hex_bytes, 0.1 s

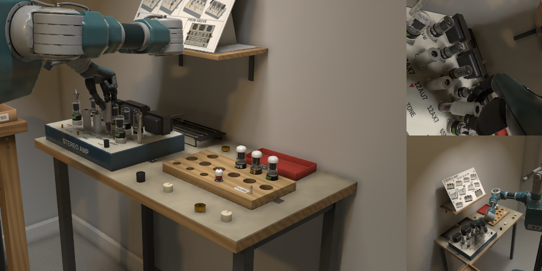R -294 402 1546, 34 92 -21, 45 4 89, 19, tips 15 28 124, 24 62 125, 6 61 125, -10 40 59, -20 37 56. Base. Camera 1361, 0 31 95, 100 -1 0

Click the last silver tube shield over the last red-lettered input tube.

82B802868800800800F4F800800800800800800800800800800800800800800800800800800
